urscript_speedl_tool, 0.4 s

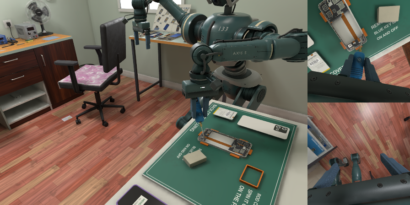R -78 299 1176, 0 100 0, -54 0 84, 110. L 138 408 624, 1 100 -10, -99 0 -16, 29. Base. Camera 492, -3 49 87, 100 5 0

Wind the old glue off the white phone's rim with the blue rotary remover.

speedl(in_tool([0.000, 0.000, 0.000, 0.00, 0.00, 0.00]), a=5) # right
rq_move(0) # right
speedl(in_tool([0.007, 0.003, -0.026, 0.00, 0.00, 0.00]), a=5) # left
rq_move(255) # left
set_base([0.000, 0.000, 0.000])
